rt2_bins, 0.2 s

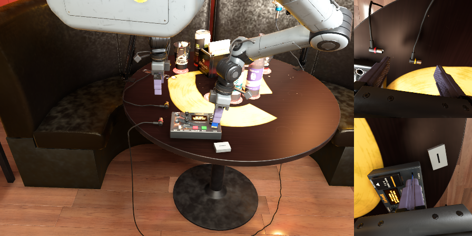R 296 -191 847, -2 12 -99, -98 -21 0, 1. L 438 80 875, 0 0 -100, 98 20 0, 94. Camera -668 -276 1510, 80 20 -57, 25 -97 1

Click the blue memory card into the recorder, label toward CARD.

0 128 128 126 130 127 128 255 128 128 128 128 128 128 0
